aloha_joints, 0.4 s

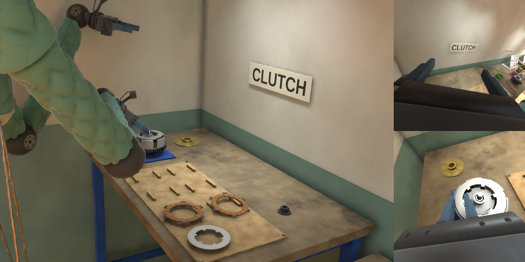R joints 38 -7 -71 78 -17 -88 -102, 742 309 915, 76 -12 -63, -15 -99 2, 22. L joints 19 11 24 125 66 -85 151, 720 351 1298, 74 -65 -18, -66 -75 2, 110. Torso joints 884. Camera -54 -1024 1416, 59 74 -31, 79 -61 4
[0.334, 0.192, 0.412, 2.179, 1.157, -1.483, 2.635, 1.00, 0.657, -0.128, -1.243, 1.367, -0.296, -1.536, -1.778, 0.20, 0.884]

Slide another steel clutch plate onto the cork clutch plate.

[0.334, 0.192, 0.412, 2.179, 1.157, -1.483, 2.635, 1.00, 0.653, -0.128, -1.247, 1.356, -0.298, -1.526, -1.772, 0.34, 0.884]
